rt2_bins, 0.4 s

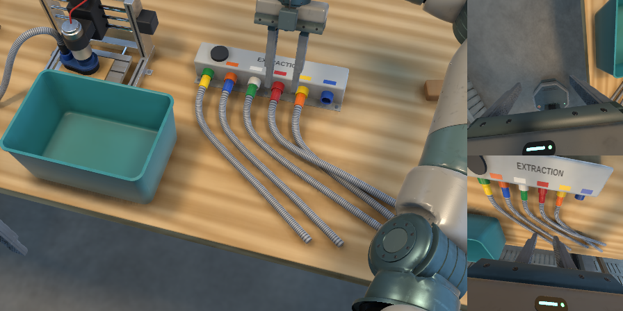R 382 -575 158, -4 48 -88, -100 -9 0, 42. L 633 0 272, 0 0 -100, 0 -100 0, 128. Camera 181 61 1031, 23 -44 -87, -93 -36 -6

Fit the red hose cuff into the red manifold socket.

0 124 137 133 128 128 128 172 128 128 128 128 128 128 0
